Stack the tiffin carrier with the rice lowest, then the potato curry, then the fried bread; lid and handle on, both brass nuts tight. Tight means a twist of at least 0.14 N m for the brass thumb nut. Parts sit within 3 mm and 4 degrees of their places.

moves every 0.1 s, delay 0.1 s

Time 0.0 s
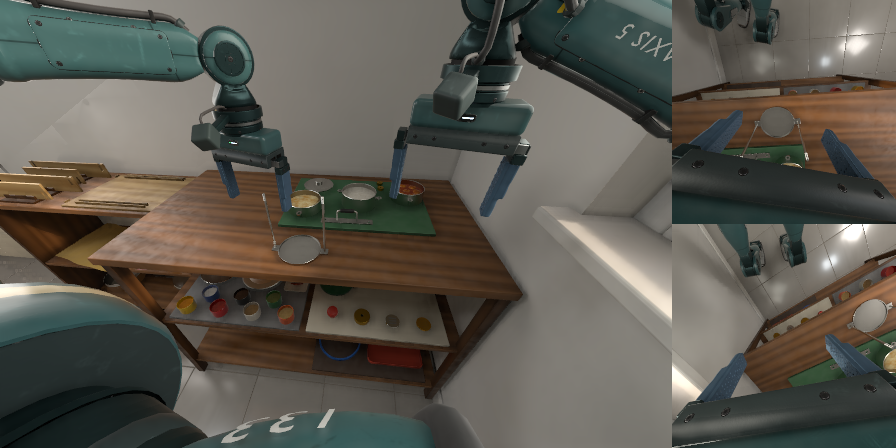C538 R536542318500600501407500538110e590518277 L463556341500600500407499538110e402498299 E523537

hold
R500498500 L500498500
R500492500e500492500 L500492500e500492500
R500484500e500483500 L500484500e500483500
R500477500e500478500 L500477500e500478500
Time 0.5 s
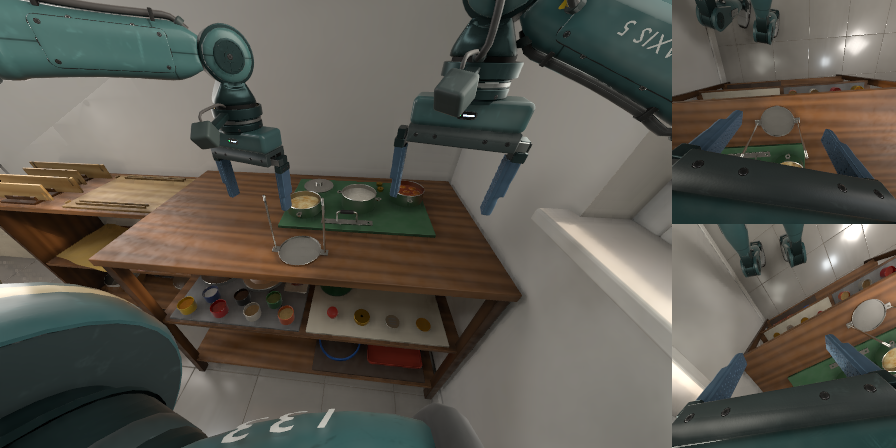C538 R536542318500600500407500538110e590519277 L463555341500600500407499538110e402499298 E523537

R500473500e499476500 L500473500e500477499
R500475500e499477500 L500475500e500478499
R500480500e500480500 L500480500e500479500
R500480500e500479500 L500480500e500479500
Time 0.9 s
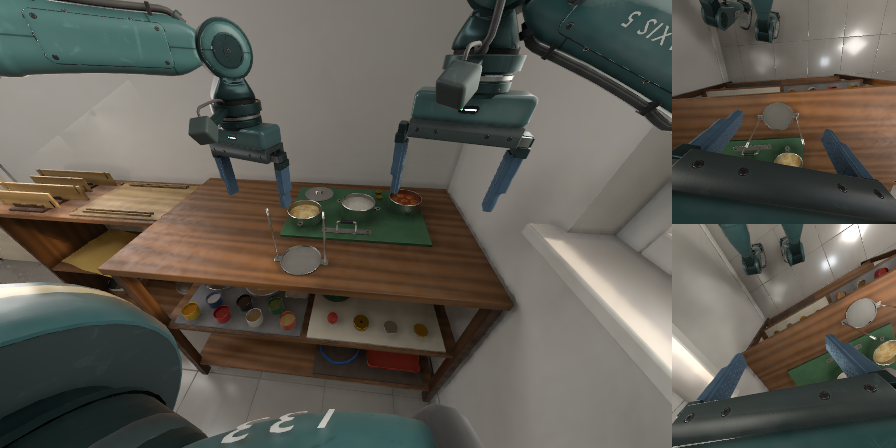C538 R536540318500600500407500538110e590519277 L463554341500600500407499538110e402499298 E523537

R500479500e500479500 L500479500e500479500
R500480500e500479500 L500480500e500479500
R500484500e501482500 L500484500e500481501
R500491500e502488500 L500491500e499486501
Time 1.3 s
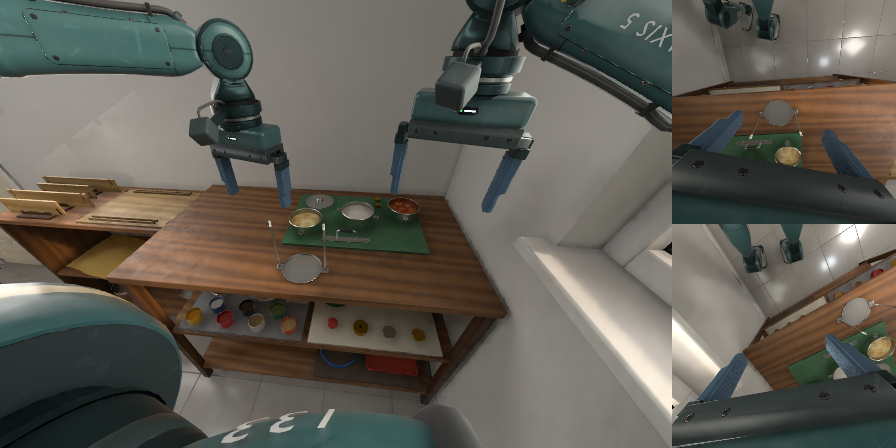C538 R536541318500600501407500538110e590519277 L463554342500600500407499538110e402499298 E523537

hold
R500500500 L500500500
hold
hold
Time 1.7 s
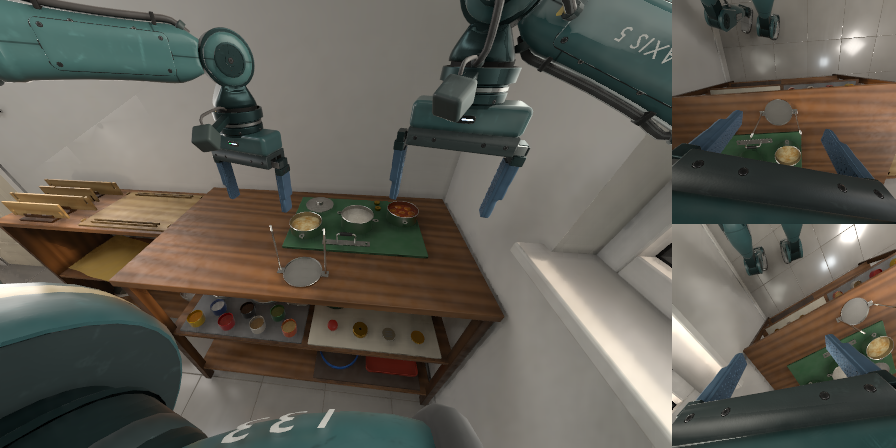C538 R536542318500600500408500538110e590519277 L463556341499600500407499538110e402498298 E523537

hold
B502501503
B507504513
B515508527
B523512541
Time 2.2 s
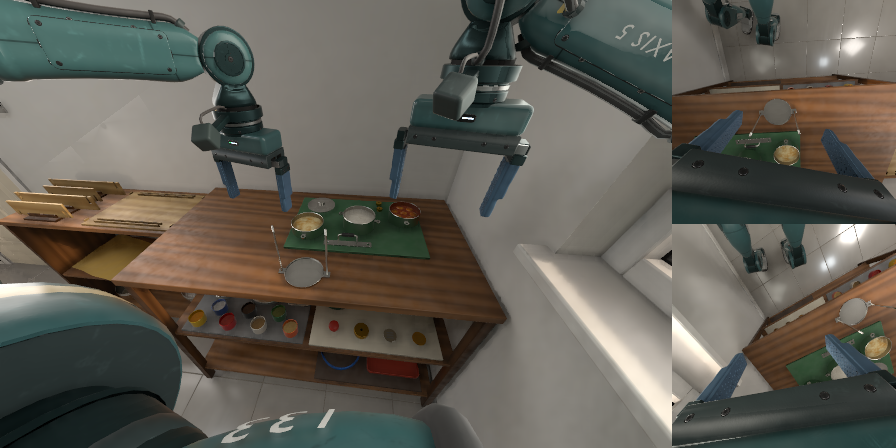C537 R535542318500600501407500538110e590519277 L463555342499600501407499538110e401498299 E523537

B529516553
B533519562
B537522568
B539523571
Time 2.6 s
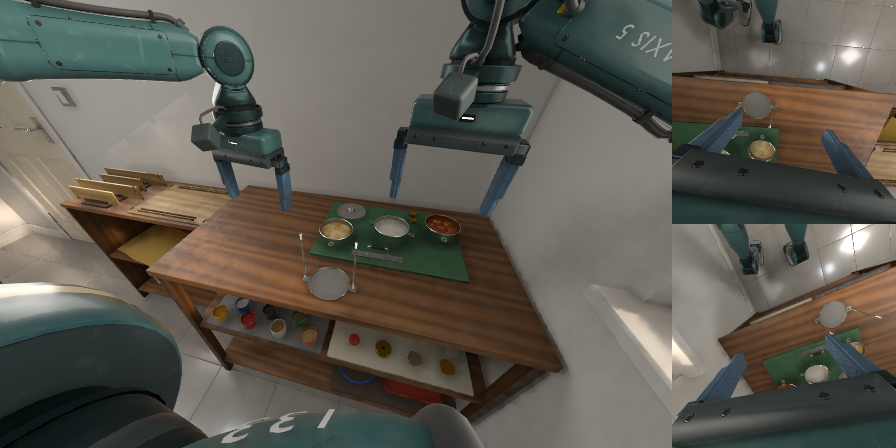C538 R535542318500600501407500538110e590518277 L463556341499600500407499538110e401498299 E523537

B539523572
B537522569
B534520564
B529517556
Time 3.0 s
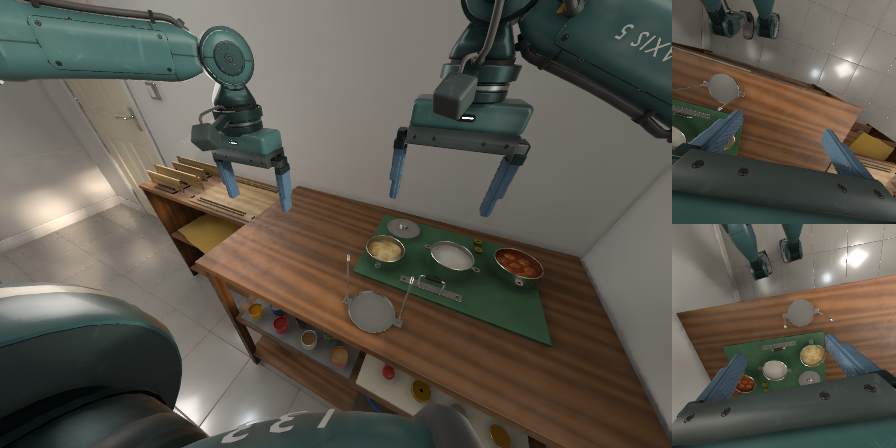C538 R536542318500600500407500538110e590518276 L463556341500600500407500538110e402498298 E523537

B524514545
B518510532
B510505519
hold
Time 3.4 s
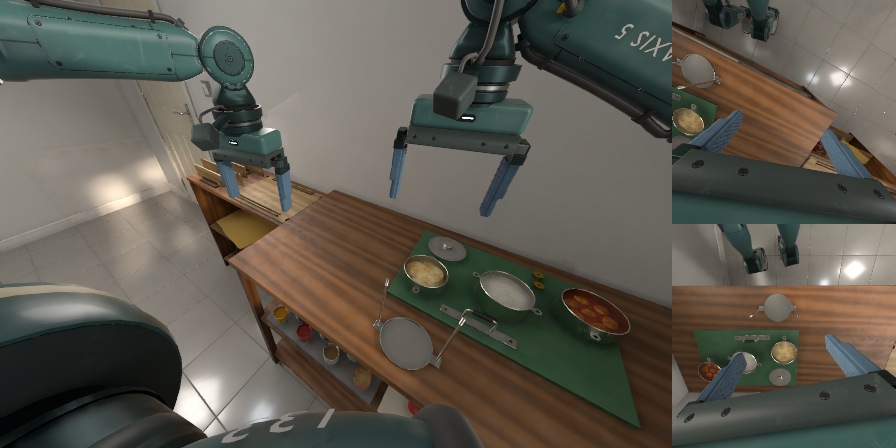C538 R536542318500600500408500538110e590518276 L463556341500600500407500538110e402498298 E523537

hold
hold
hold
hold
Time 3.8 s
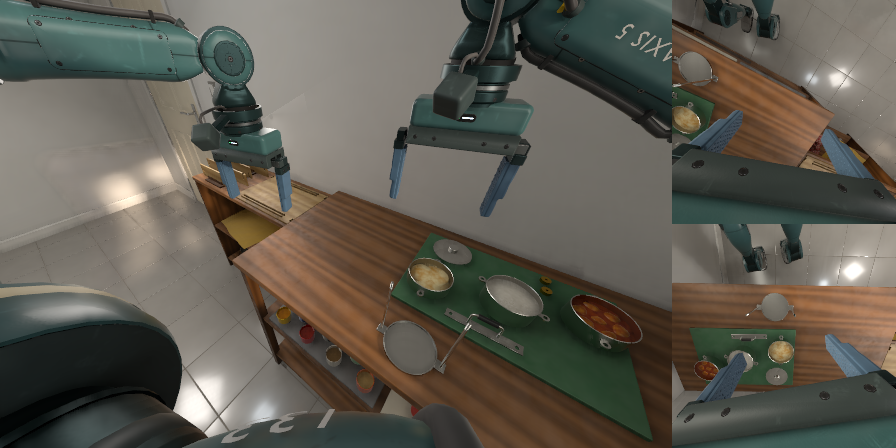C538 R536542318500600501407500538110e590518277 L463555342500600500407499538110e402498299 E523537

hold
hold
hold
R498501500500500501500
R495501500500500503500
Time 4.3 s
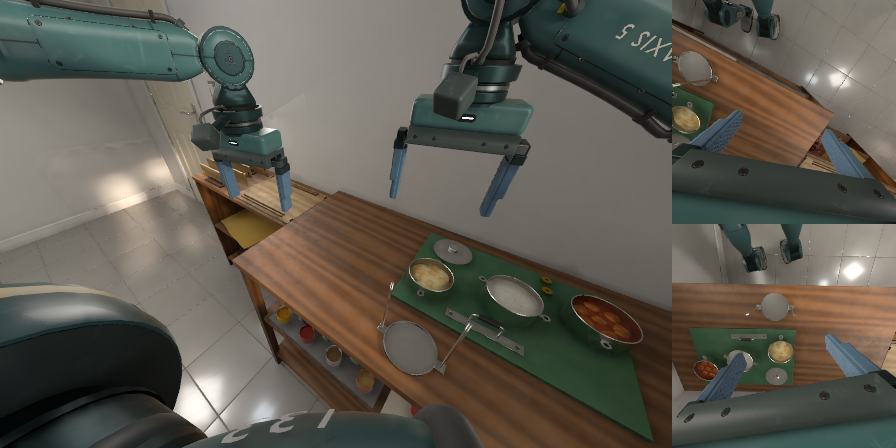C538 R535542318500600501408500538110e590518277 L463556341500600500407499538110e402498298 E523537

R492502499499500505500e502501499
R488502499498501508500e502500499
R484502498498502510500e503502499
R480502497497502513500e504504499
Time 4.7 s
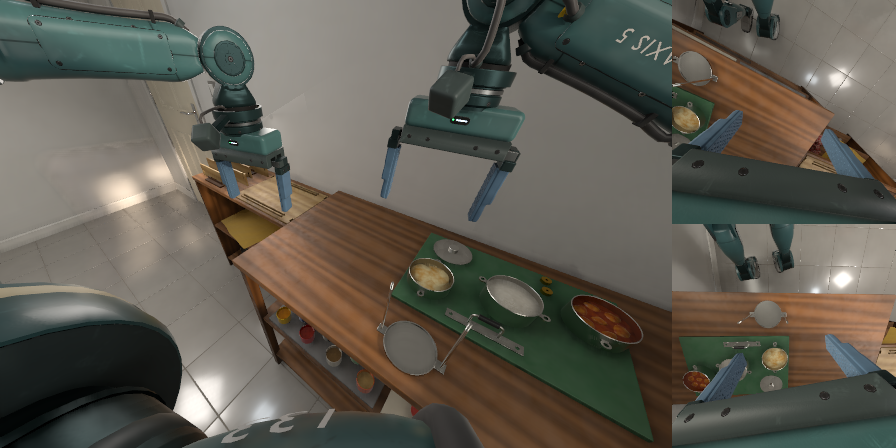C538 R531543318490600499408492539110e591519277 L463556341499600500407499538110e402498298 E523537

R476501497496502515500e504505499
R473499497496503518500e504504499
R470496496495505520500e506505498
R468492495493506522500e506506498
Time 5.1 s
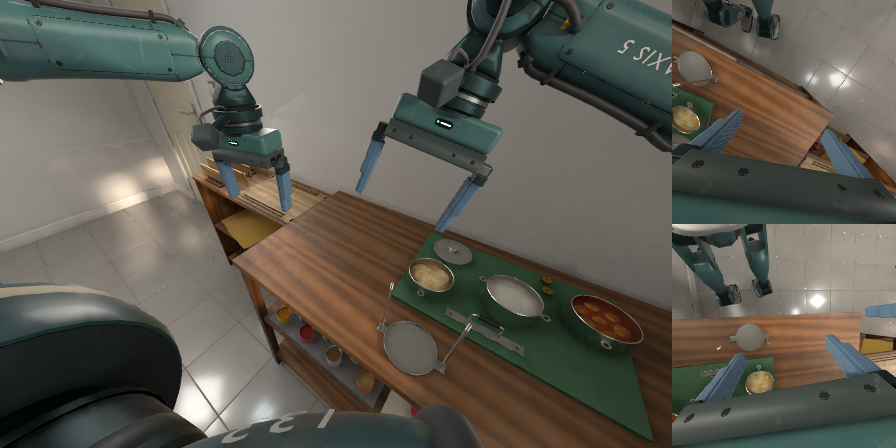C538 R520543316466594494414472544110e592520276 L463556341500600500407499538110e402498298 E523537

R467488496491508524500e506505498
R467483497489509526500e507507498
R468477499487511527500e507508498
R470472503485513528500e507508498
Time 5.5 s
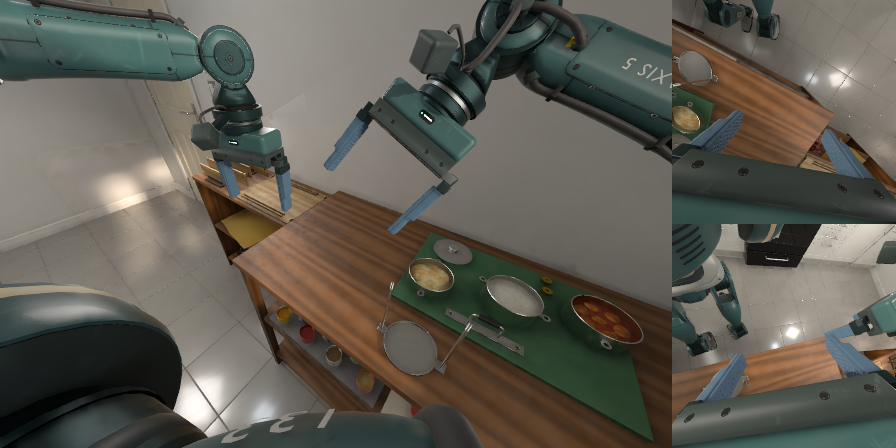C538 R505537314434574487435452559110e595523276 L463555341500600500407499538110e402498298 E523537

R474467508483515529500e508508497
R480462513481517530500e509509496
R486460519479518531500e509510496
R494460527476520531500e508510497
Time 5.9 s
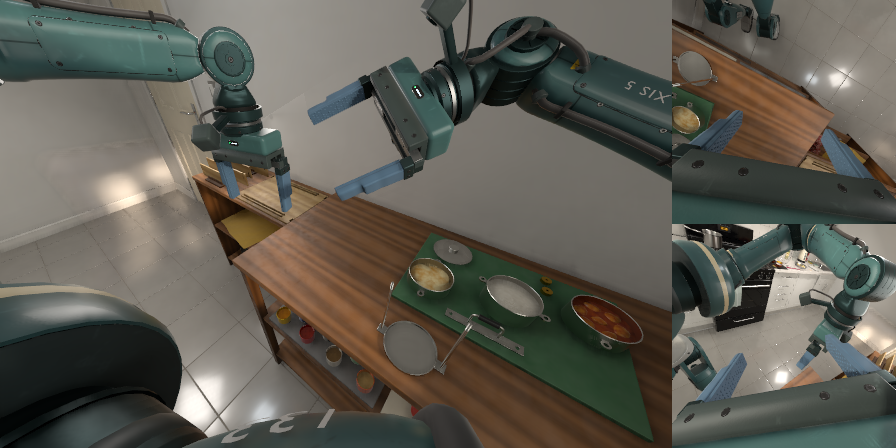C538 R495521318406534491475452584110e598526274 L463556341499600500407499538110e402498299 E523537

R503463536473522530500e509511496
R513468543471523530500e508510496
R522476549469523529500e508511496
R531486553466524528500e508512496
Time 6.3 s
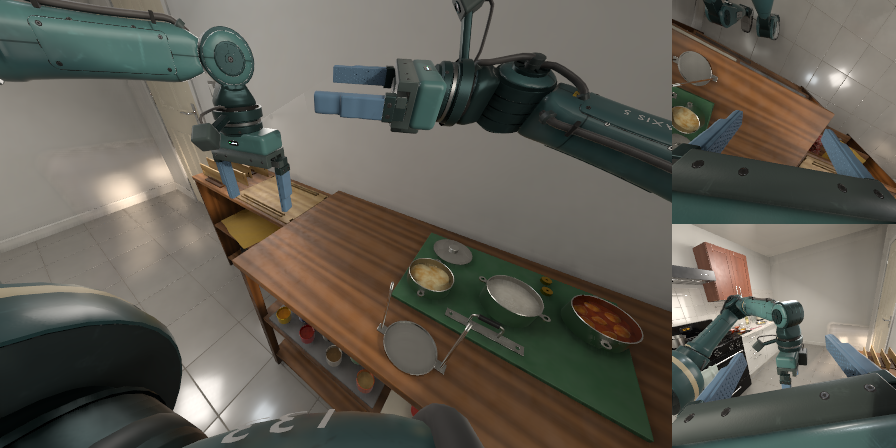C538 R497506335402492519520491598110e601530273 L463556341500600500407499538110e402498298 E523537

R539499556465525527500e509509494
R545514556463526526500
R549529553462526524500
R553543546461526523500
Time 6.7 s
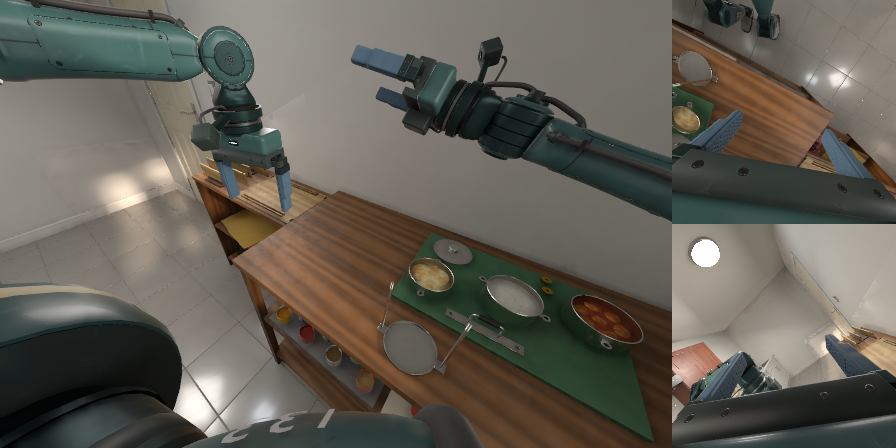C538 R515508360425479562544555571110e605534271 L463556341500600500407499538110e402498298 E523537

R553555537460525521500e507510495
R553565527460525519500e507510494
R552571515460525517500e507509494 Le501502500
R552573504461526516500e507508493
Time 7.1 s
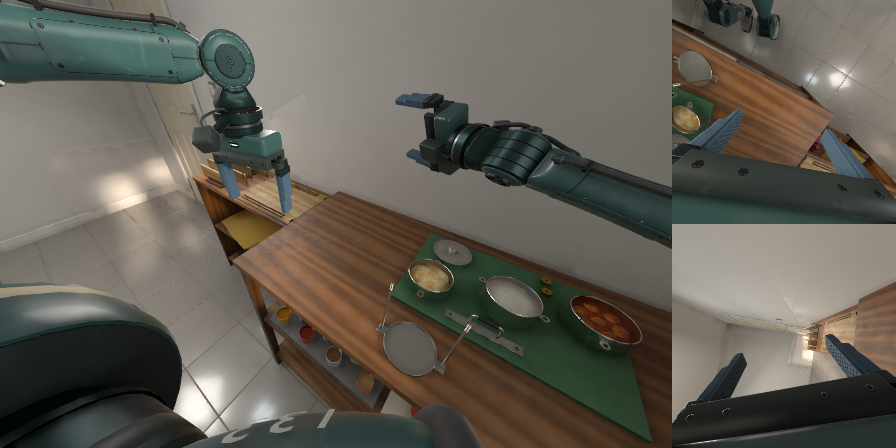C538 R538534375457509590536593508110e608539268 L463556341499600500407499538110e402498299 E523537

R552569493462526515500e508506493
R552564484464526514500
R552557478466526513500
R549549472468527512500
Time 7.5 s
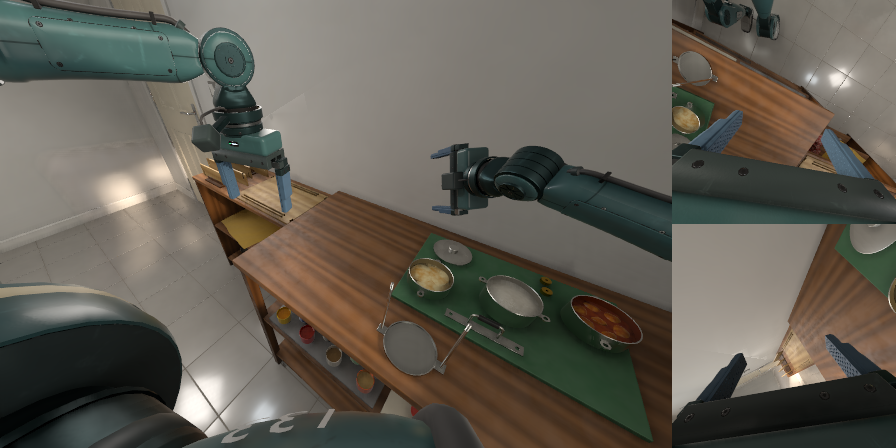C538 R561563371485553583504585447110e612542265 L463556341499600500407499538110e402498298 E523537

R545542467470527511500
R541535464473526511500
R537529462475525510500
R532523462476524508500
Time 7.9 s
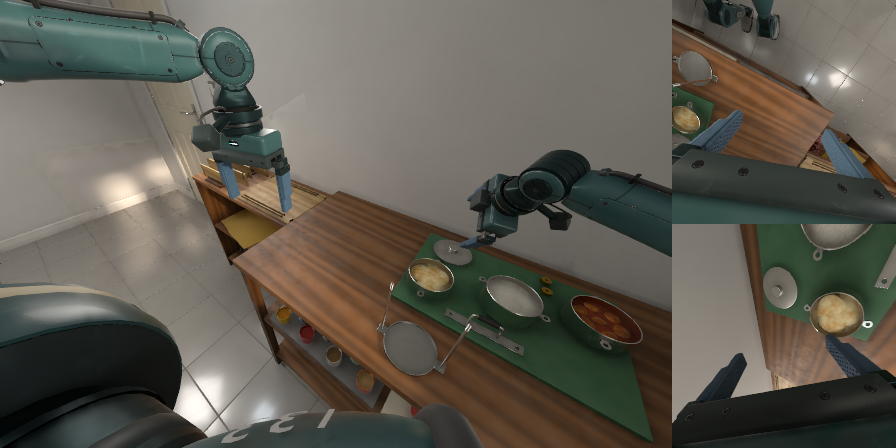C538 R580581356501583555465552422110e615543261 L463556341500600500407499538110e402498298 E523537

R526517463478522507500
R522512465481520506500
R519508467483518506500
R515505471485516505500
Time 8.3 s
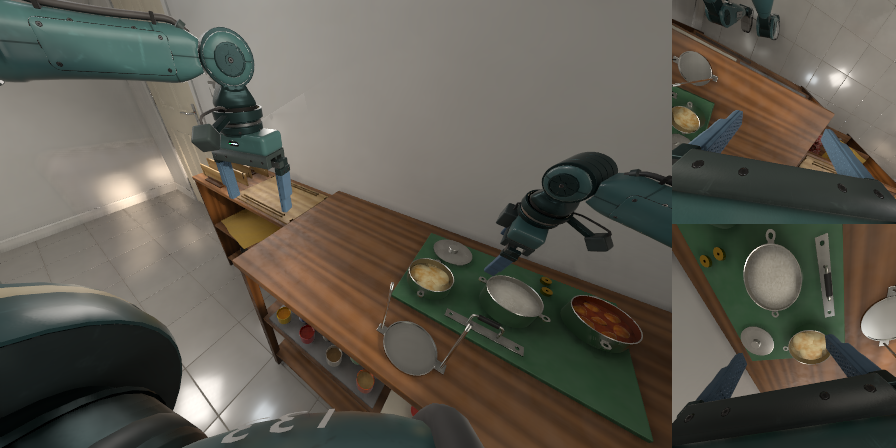C538 R591589340504597525435521427110e618544258 L463556341500600500407499538110e402498298 E523537

R512503475487513503500
R509502479489510502500
R507501483491508502500
R505501487493506502500
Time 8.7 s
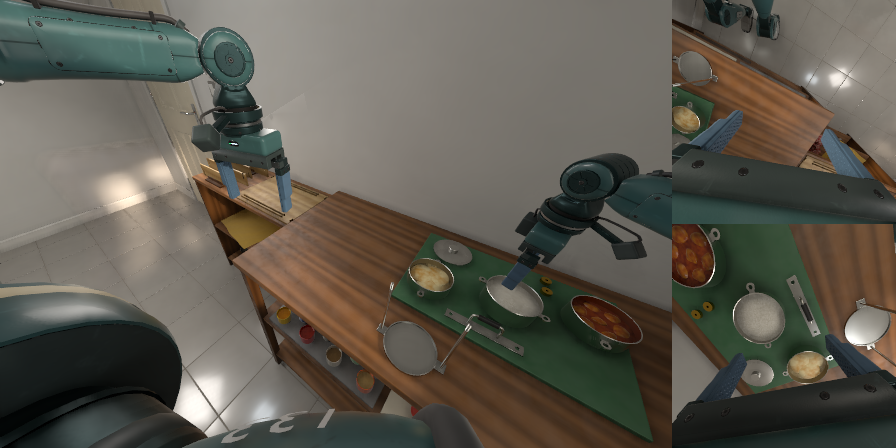C538 R596590329501600506422505438110e619544255 L463556341500600500407499538110e402498298 E523537

R503500492495504501500
hold
hold
R500500500
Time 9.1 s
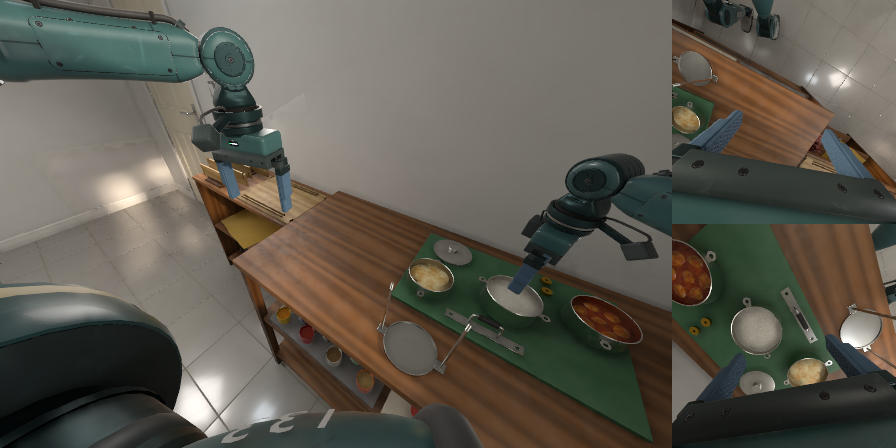C538 R597590326500600500419500441110e619544255 L463556341500600500407499538110e402498298 E523537

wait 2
R500507500500500500460
R501516499500501500460
R501524499500501500460
R500529499500500500460
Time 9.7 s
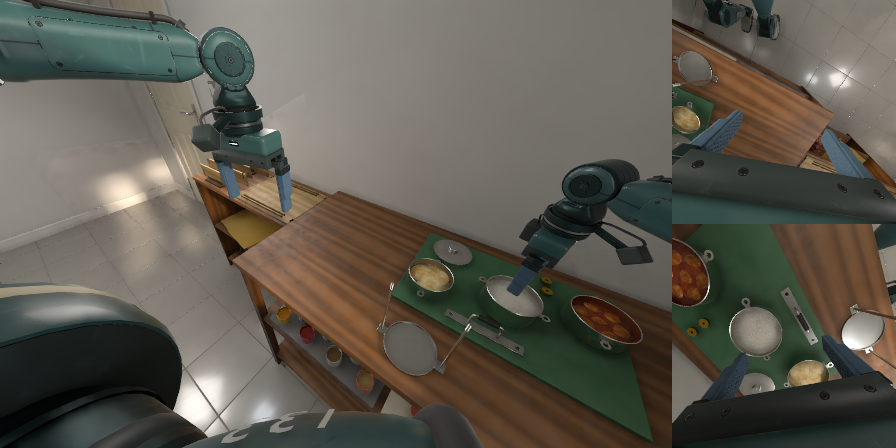C538 R597593326500600500419500442097e620545255 L463556341500600500407499538110e402498299 E523537

R500530499500500500460
R500528499500500500460
R500522500501500500460
R500515500501500500460
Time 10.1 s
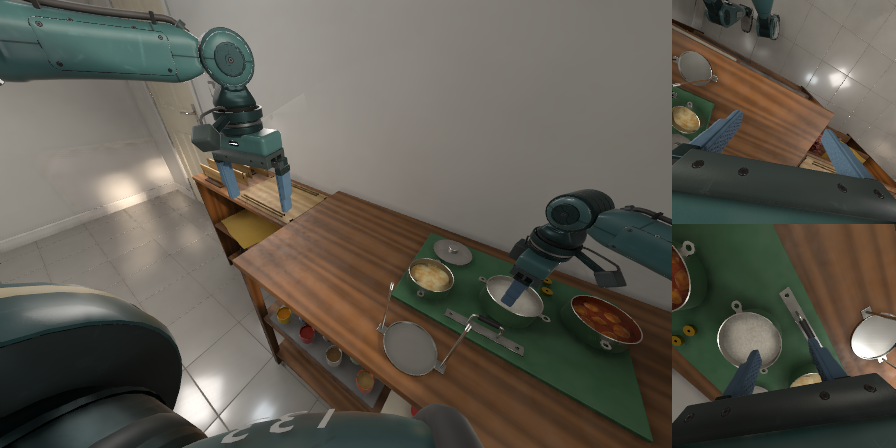C538 R598606326500600500418500442061e619551254 L463556341499600500407499538110e402498298 E523537

R500507499500500500461
R500502500
hold
R500500500
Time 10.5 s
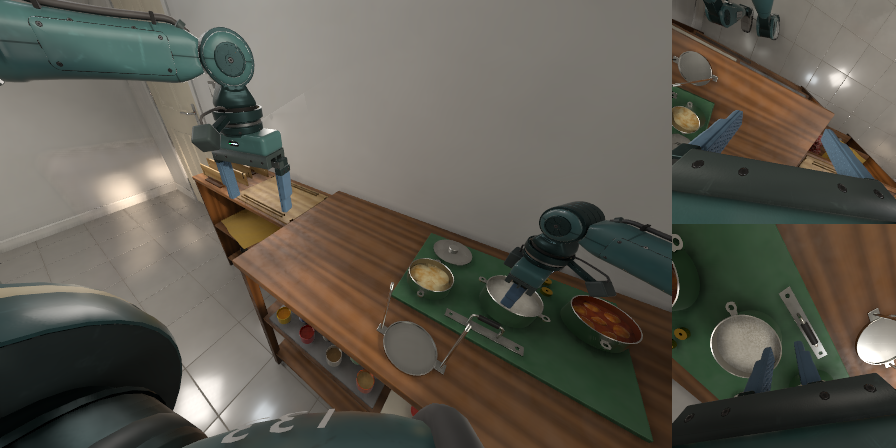C538 R598610326500600500419500442025e619553254 L463556341500600500407499538110e402498299 E523537

hold
hold
hold
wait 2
R502508502500499500500
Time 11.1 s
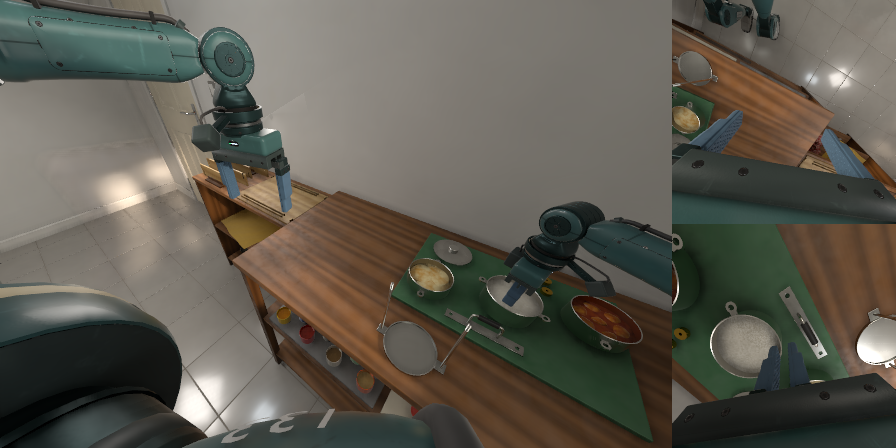C538 R598610326500600500419500442013e619553254 L463556341500600500407499538110e402498298 E523537

R504516504500497500500
R503520503500497500500
R502518502500498500500
R501517501
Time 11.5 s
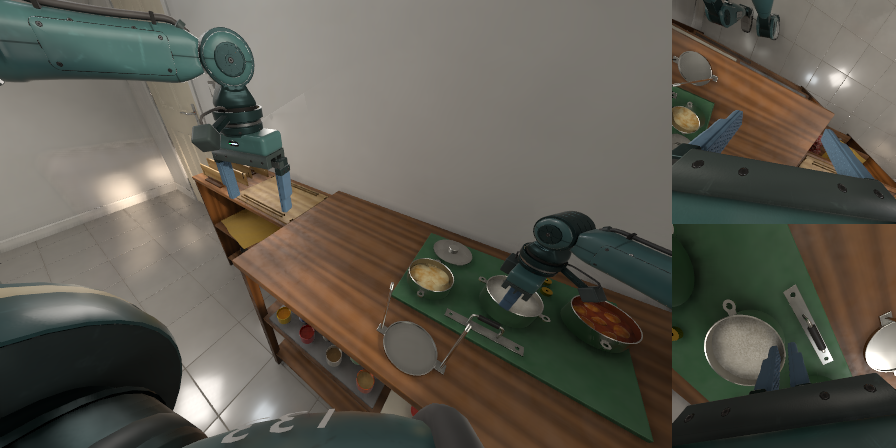C538 R599617327500600500420500439013e618555255 L463556341499600500407499538110e402498298 E523537

R501514501
R500508500
hold
hold
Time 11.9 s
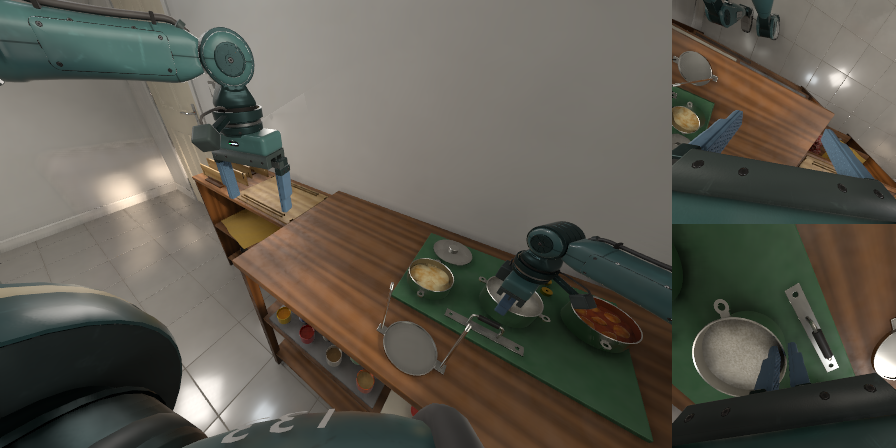C538 R599622328500600500421500439013e617558255 L463556341499600500407499538110e402498298 E523537

R500500500
R500500500500500500487
hold
hold
hold
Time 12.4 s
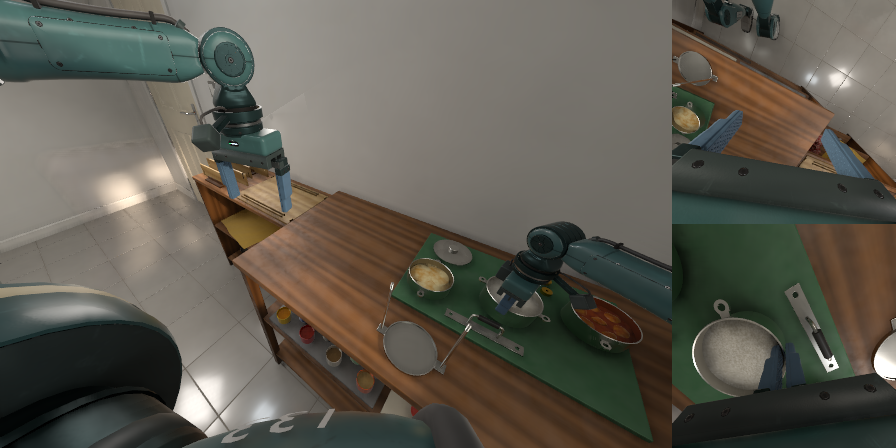C538 R599622327500600500421500439004e617558255 L463556341500600500407499538110e402498298 E523537

hold
hold
R500490500
R499479500
R496467500
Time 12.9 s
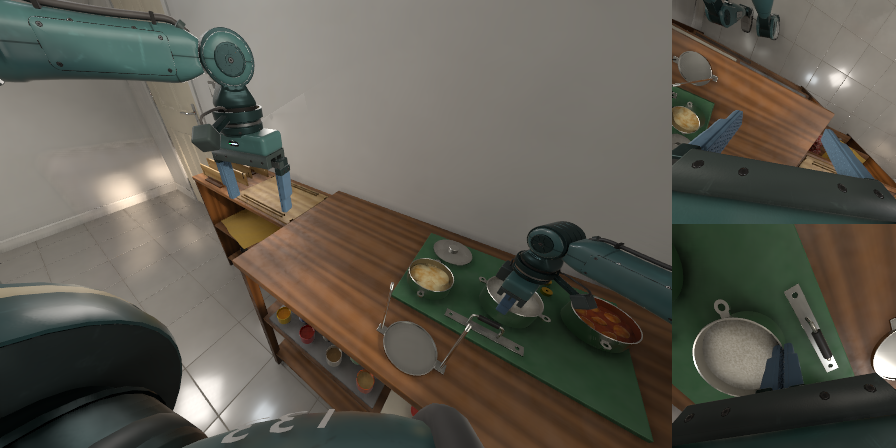C538 R599620327500600499421499439004e617558255 L463556341499600500407499538110e402498298 E523537

R490459497501499499500
R479457493501497499500
R469460488501496500500e503482500
R464462486500495500500
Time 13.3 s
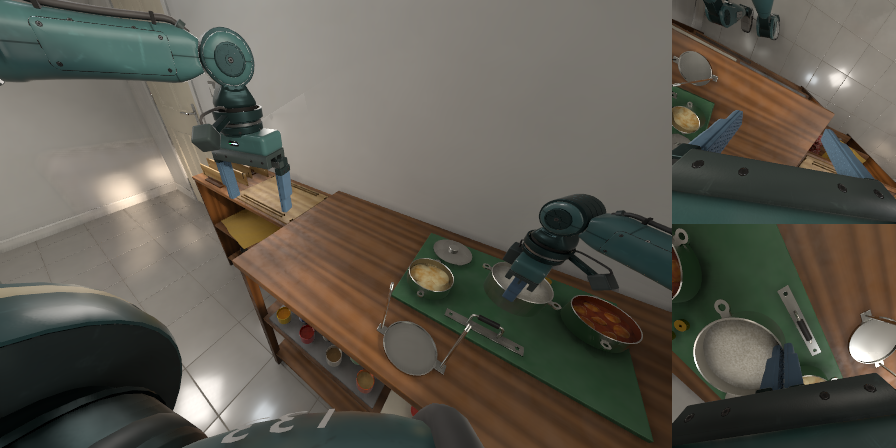C538 R594605325500600500422500437004e619552254 L463556341499600500407499538110e402498298 E523537

R463462485500495499500
R462462486501495500500
R462463486500495500500
R461464486500495500500
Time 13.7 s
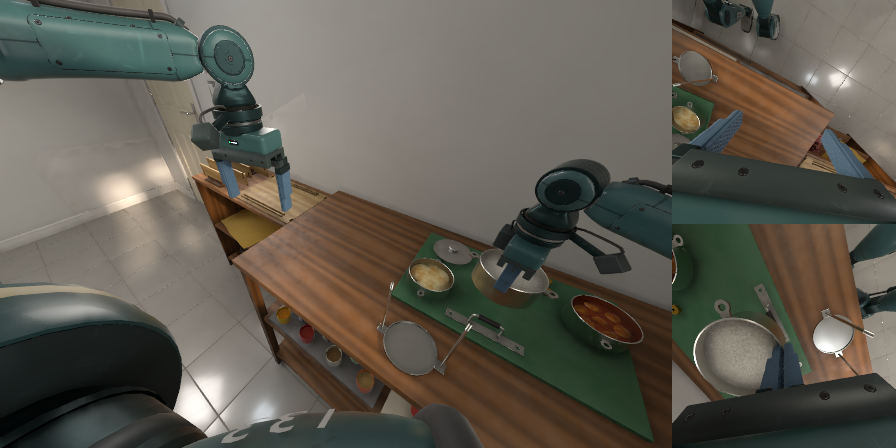C538 R578588319500600500427500432004e619545256 L463556341499600500407499538110e402498298 E523537

R460465485501495500500e490475512
R458468484501495500500e489469511
R456473483500495500500e485473514
R453482482500494500500e482475515
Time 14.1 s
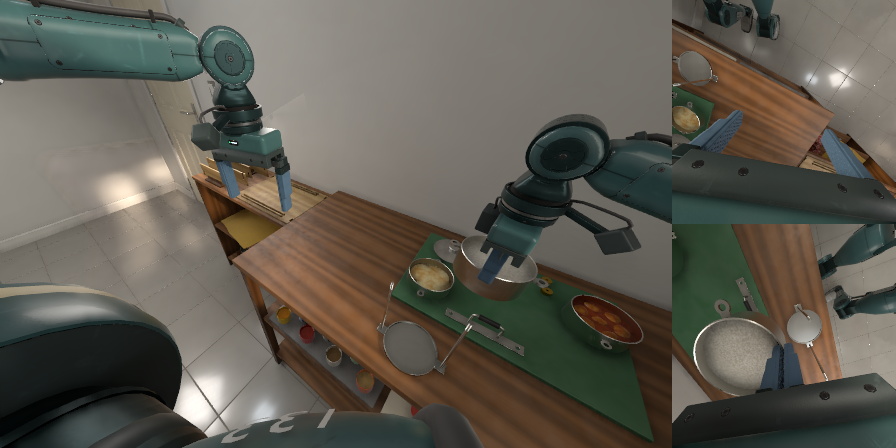C538 R560573312500600500432500427004e614535261 L463556341499600500407499538110e402498298 E523537

R452490481501494500500e480480516
R456500483501495499500e479491518
R464508487501496500500e482498516
R479514492
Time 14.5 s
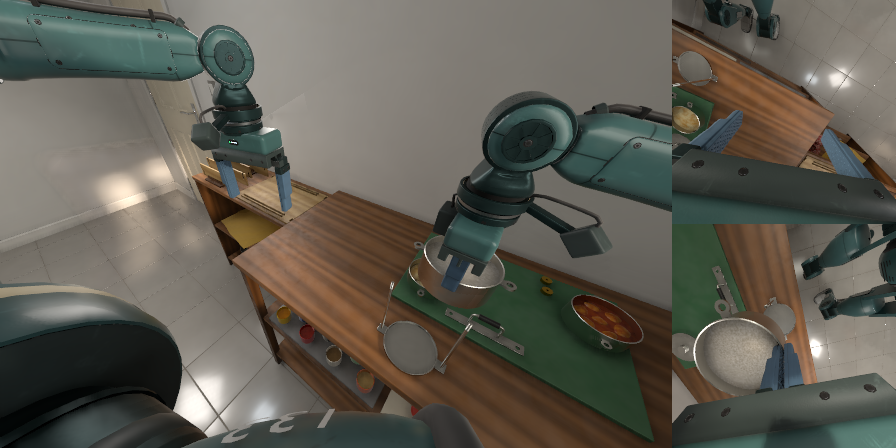C538 R540569303500600500438500421004e606527268 L463555341499600500407499538110e402498298 E523537

R492514496
R498509499
hold
R500499501501500499500
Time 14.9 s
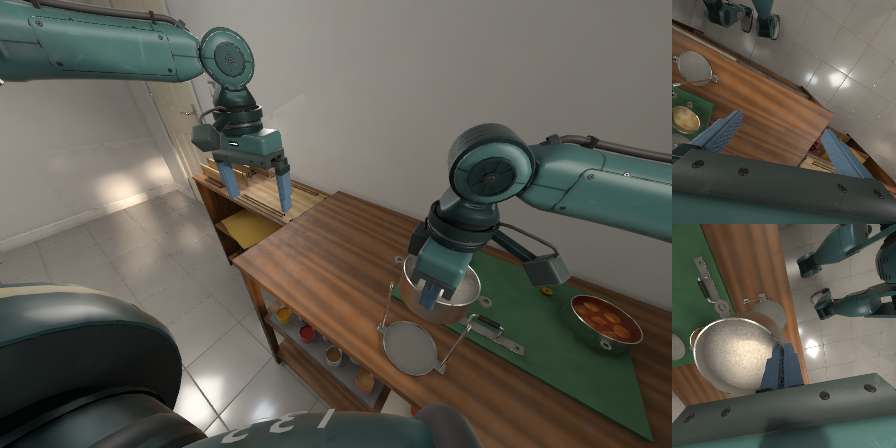C538 R534575301499600500440499420004e603530271 L463556341499600500407499538110e402498298 E523537

R500498500
hold
hold
hold
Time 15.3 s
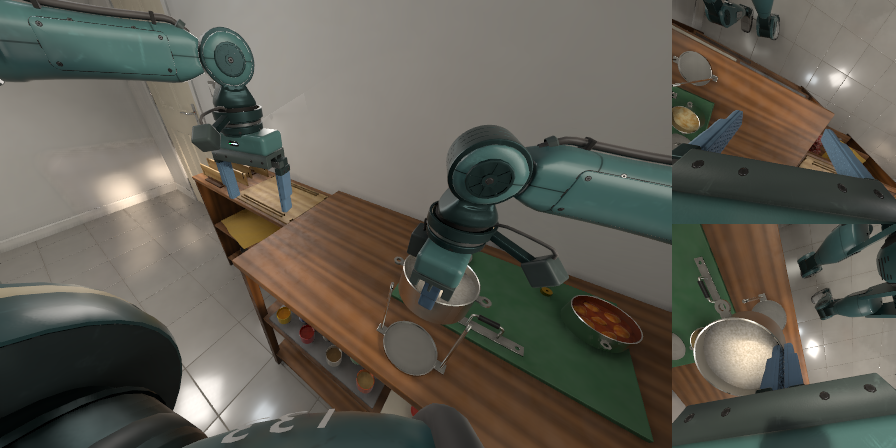C538 R534575301500600500440500420004e603530271 L463556341499600500407499538110e402498298 E523537

hold
R500506500501500499500
R499514499
R499519497
R499520497501500499500
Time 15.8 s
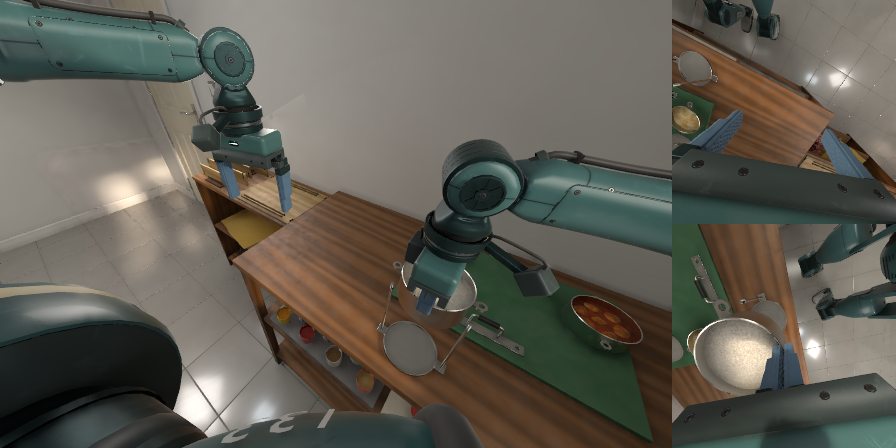C538 R534580301500600500440500420004e603531271 L463556341499600500407499538110e402498298 E523537

R499519497
R499516498
R500512499501500499500
R500508499
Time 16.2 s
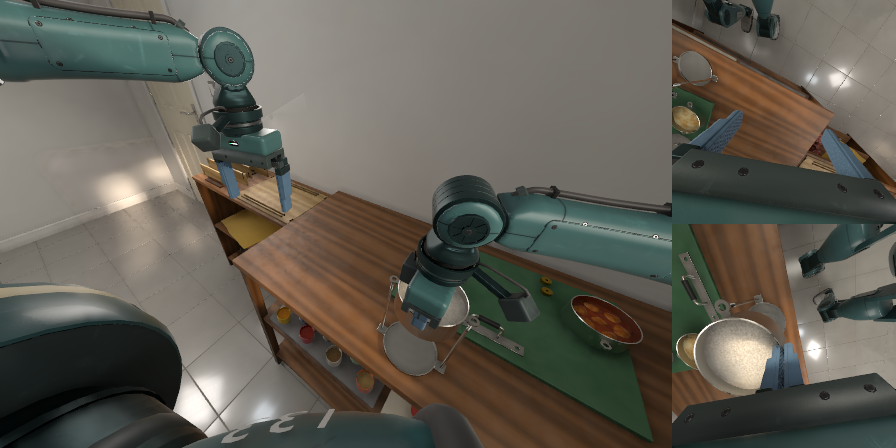C538 R534588299500600501440501420004e604536272 L463556341500600500407499538110e402498298 E523537

R500506500
R500506500
hold
hold
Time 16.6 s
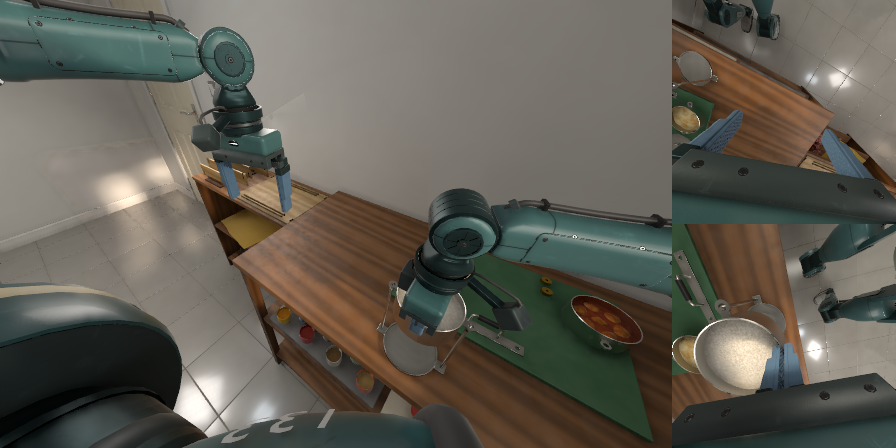C538 R534592299501600501440501420004e604538272 L463556341499600500407499538110e402498298 E523537

hold
hold
R500507500
R500516500
R500525499
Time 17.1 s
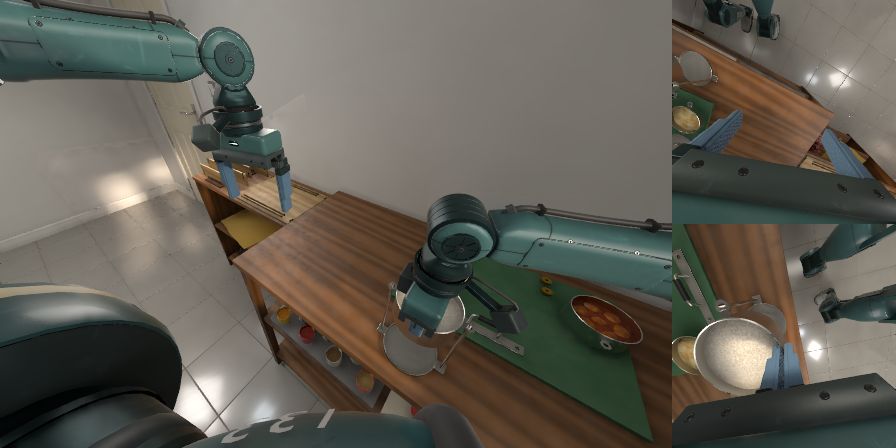C538 R534594299501600501440501420004e604539272 L463556341500600500407499538110e402498298 E523537

R500531500e498514501
R500534500e498514501
R500534500
R500533500
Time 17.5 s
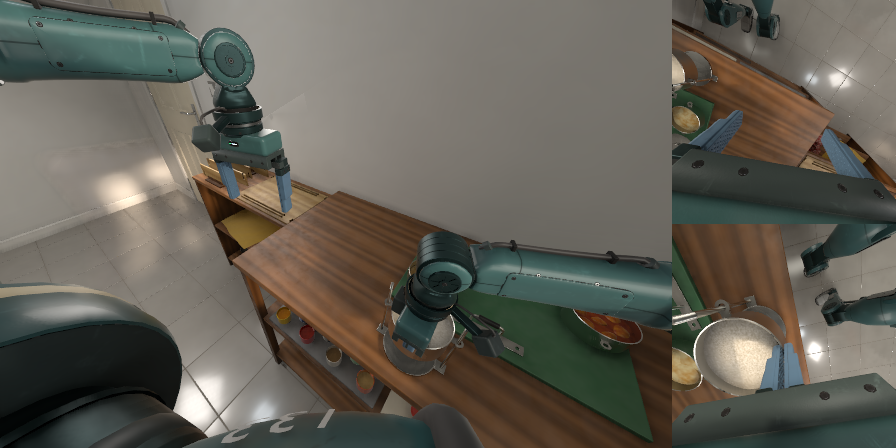C538 R534608299501600501440501420004e603545272 L463556341499600500407499538110e402498298 E523537

R500530500
R500523499
R500516499
R500507500501500499500
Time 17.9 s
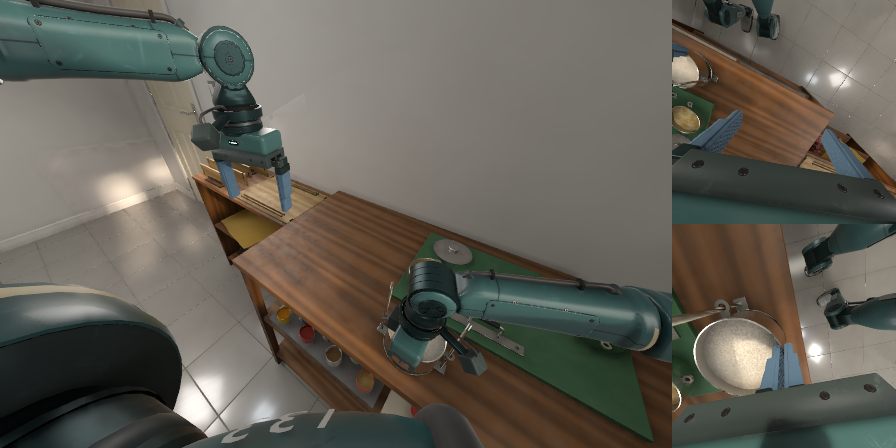C538 R534621299501600501440501420004e602553272 L463556341500600500407499538110e402498298 E523537

hold
hold
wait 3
R500500501500500499500
R500502501
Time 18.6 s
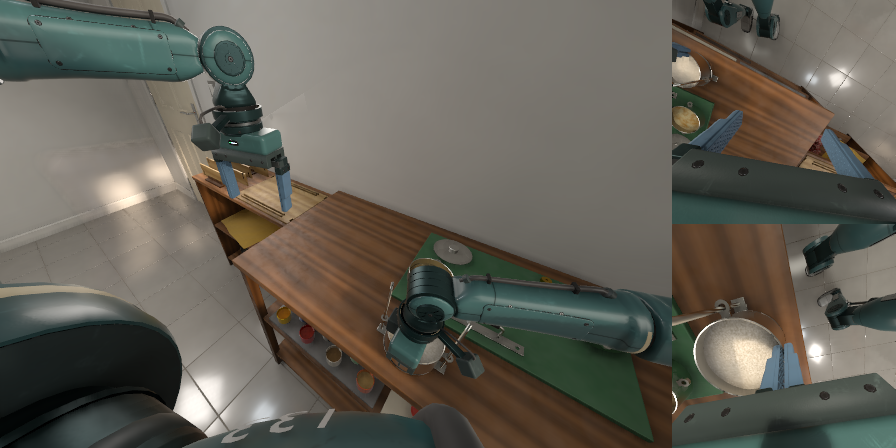C538 R534622299501600501440501420004e602554272 L463556341499600500407499538110e402498298 E523537

R500504500
R500504500501500499500
R500502500
hold
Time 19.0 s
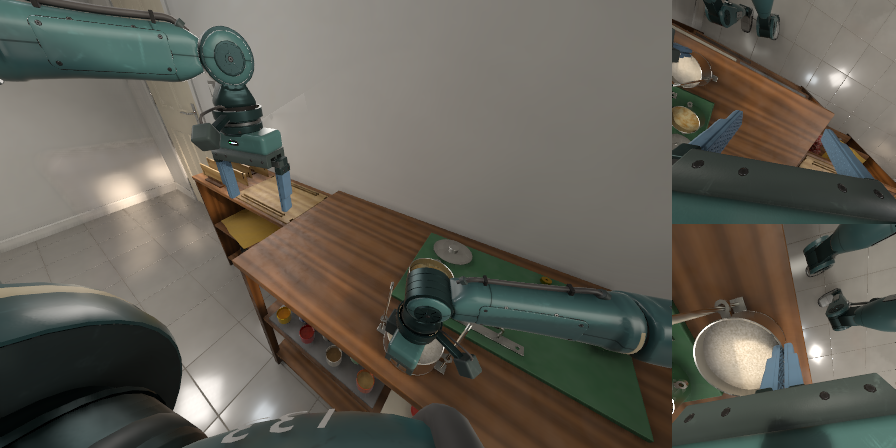C538 R534623300502600501440502420004e602555272 L463556341499600500407499538110e402498298 E523537

hold
R500499500
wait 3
R500500500500500500514
R500500500500500500509
hold
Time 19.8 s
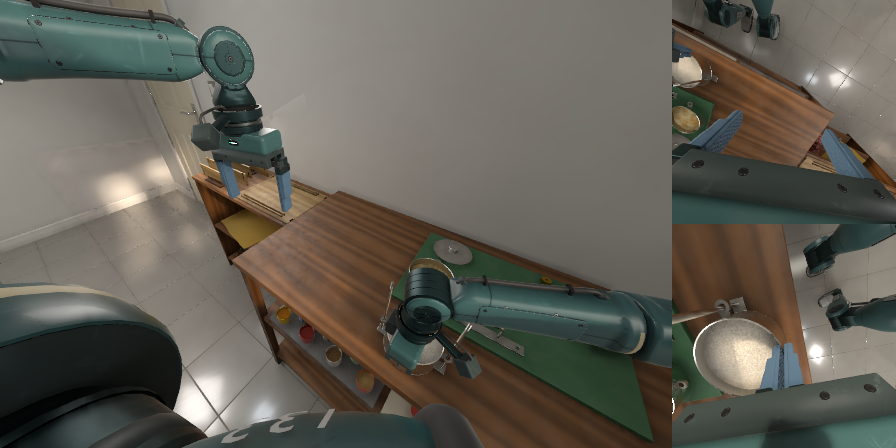C538 R534623300501600501440501420005e602555272 L463556341500600500407499538110e402498298 E523537

hold
R500497500
R500490500
R500479500
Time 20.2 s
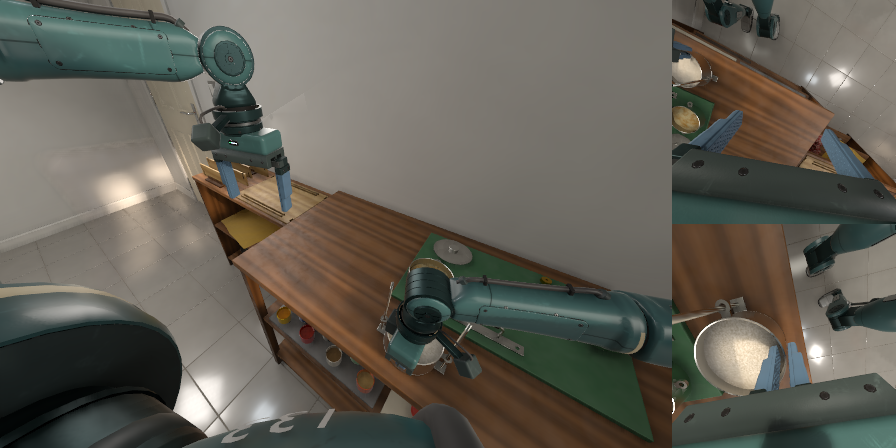C538 R534623300502600501440502420013e602554272 L463556341500600500407499538110e402498298 E523537

R500467500
R500458501500501500500
R500452501
R501448500500500500500
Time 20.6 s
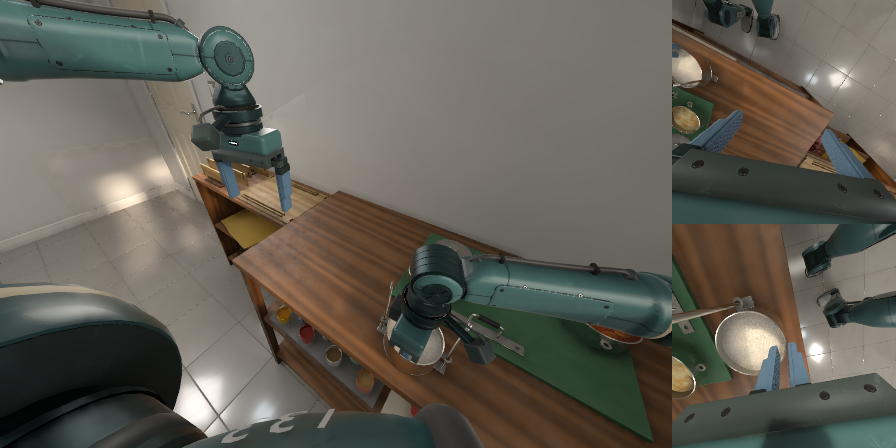C538 R534609300502600501439502420013e603548272 L463556341500600500407499538110e402498298 E523537

R502447500e502468498
R509455503500503500500
R526472508500510500500
R542490512500517500500
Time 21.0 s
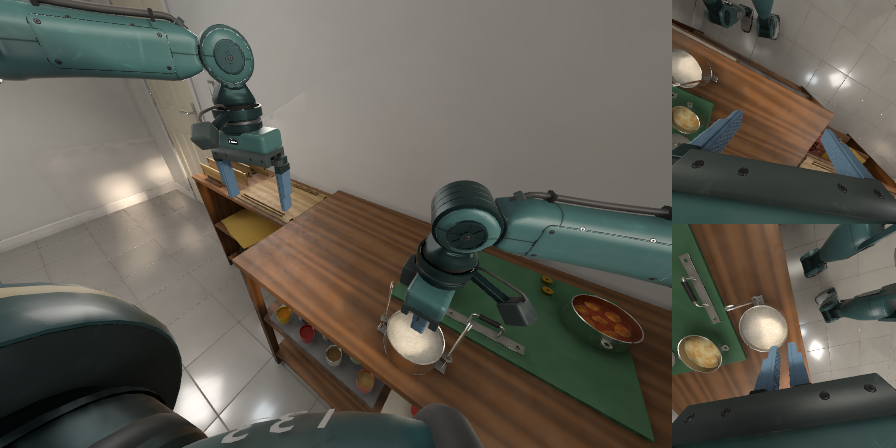C538 R535587300502600502438502422013e604535271 L463555341500600500407499538110e402498298 E523537

R549503513500520500500
R550509513500520500500
R550511513500520500500
R551511513500520500500
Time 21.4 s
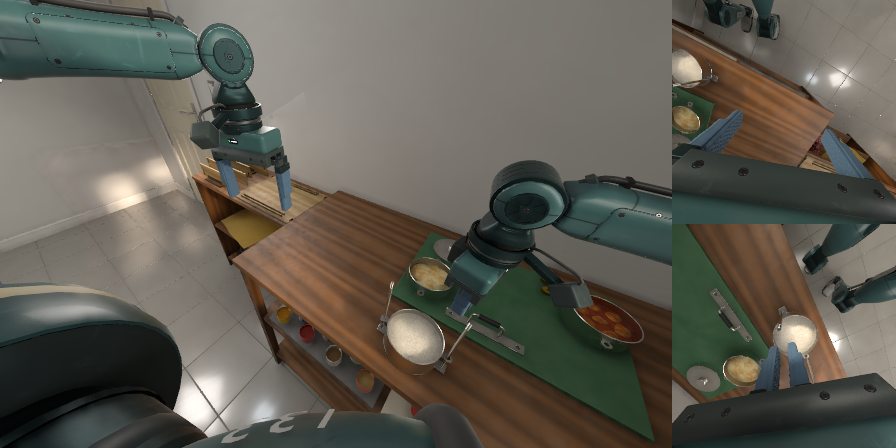C538 R555586306501600501419502442013e615536261 L463555341500600500407499538110e402498298 E523537

R551511513500520500500
R550511514500520500500e511503483
R550511514500519500500e509502485
R550511513500519500500e507504488
